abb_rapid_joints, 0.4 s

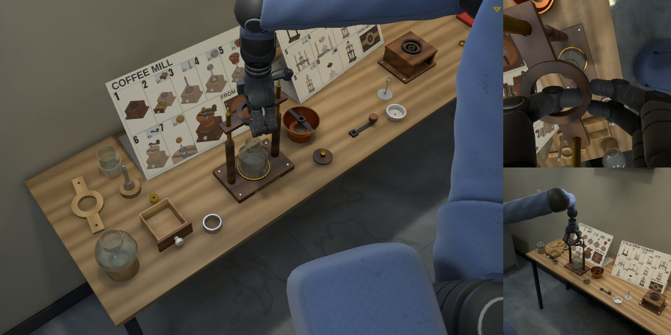R joints 117 51 -127 102 -73 15 -22, 748 -412 1029, -4 2 -100, -94 35 4, 5, tips 0 -16 157, 15 11 159, -15 11 159. Torso joints 752. Base. Camera 51 143 2059, 47 -36 -81, -61 -79 0
MoveAbsJ [117.0,50.7,-126.6,101.9,-72.7,15.3,-21.9], vmax, fine, tool0;
g_MoveTo 4.7;
Set_thumb [0.0,-16.3,157.1];
Set_index [15.2,11.3,159.2];
Set_middle [-15.2,10.7,159.1];
Set_torso [751.9];
Set_base [0.0,0.0,0.0];

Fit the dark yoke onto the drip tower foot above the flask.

MoveAbsJ [116.1,50.8,-126.6,101.9,-72.0,14.6,-21.9], vmax, fine, tool0;
g_MoveTo 0.0;
Set_thumb [0.0,-2.1,148.2];
Set_index [15.2,-1.4,151.9];
Set_middle [-15.2,-2.1,152.0];
